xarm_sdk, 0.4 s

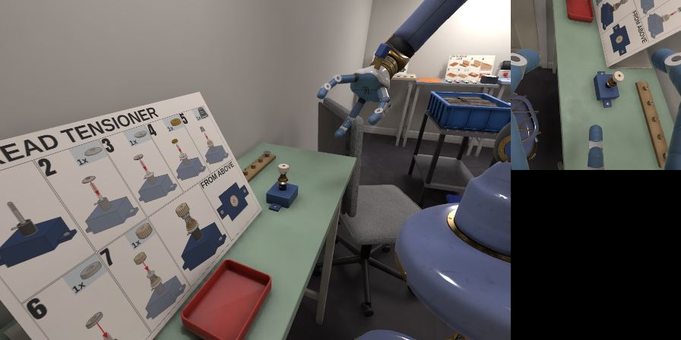R 331 -161 209, 55 64 -53, 71 -70 -11, 121, tips 0 -69 147, 59 34 147, -59 34 147. Base. Camera 438 436 357, 14 -89 -44, -99 -15 -1
arm.set_servo_cartesian([330.7, -160.7, 209.3, -168.7, -57.1, 35.8])
arm.set_gripper_position(725)
arm.move_thumb(0.0, -68.6, 147.0)
arm.move_index(59.5, 34.2, 147.1)
arm.move_middle(-59.5, 34.2, 147.0)
base.move(0.0, 0.0, 0.0)

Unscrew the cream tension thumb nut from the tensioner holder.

arm.set_servo_cartesian([351.0, -151.9, 206.4, -164.1, -46.8, 22.3])
arm.set_gripper_position(567)
arm.move_thumb(0.0, -58.5, 147.0)
arm.move_index(44.9, 26.0, 147.0)
arm.move_middle(-44.9, 26.0, 147.0)
base.move(0.1, -0.1, 0.0)
